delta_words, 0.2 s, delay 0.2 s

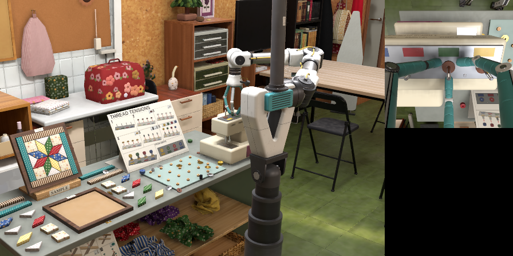R 218 712 2349, 0 100 0, -96 0 -27, 30, tips 0 -21 200, 19 11 199, -18 11 199. Base. Camera 1717, 0 32 95, 100 -1 0

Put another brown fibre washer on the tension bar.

R left 1 up 14 near 1 close 1t500500500i500500500m499500500 B500500500
